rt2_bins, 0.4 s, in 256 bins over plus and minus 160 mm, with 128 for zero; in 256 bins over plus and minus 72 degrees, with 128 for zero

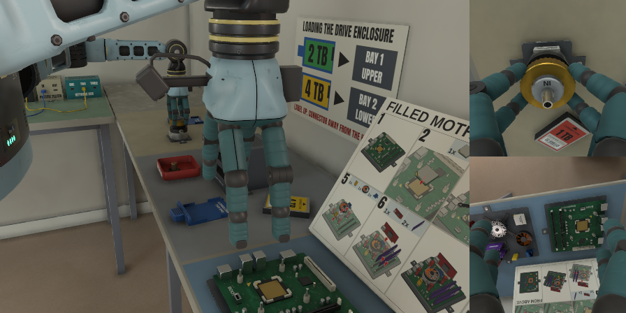R 420 -375 1073, 0 0 -100, 0 100 0, 112, tips 19 -66 131, 19 66 131, -19 66 131, -19 -66 131. L 454 523 886, 0 0 -100, -8 100 0, 41, tips 19 28 130, 19 -29 131, -19 -29 130, -19 29 131. Base. Camera 329 -697 1248, 24 90 -38, 97 -25 2

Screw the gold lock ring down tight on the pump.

0 128 128 128 128 128 128 0 128 128 128 128 128 128 128 128 128 128 128 128 128 128 128 128 128 46 198 128 125 126 128 132 124 128 133 125 128 124 124 128 128 128
